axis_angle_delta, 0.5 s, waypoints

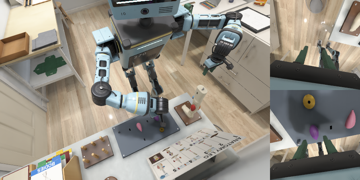R 473 -118 57, -26 0 -96, 0 -100 0, 52. L 410 292 178, -10 0 -99, 0 -100 0, 45. Base. Camera 816 -316 907, -56 14 -82, 39 91 -11

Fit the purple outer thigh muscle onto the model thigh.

right position: 0.0 0.0 -3.8; rotation: -0.62 -0.79 0.00 0.2
left position: 0.0 0.0 0.0
base: 0.0 0.0 0.0
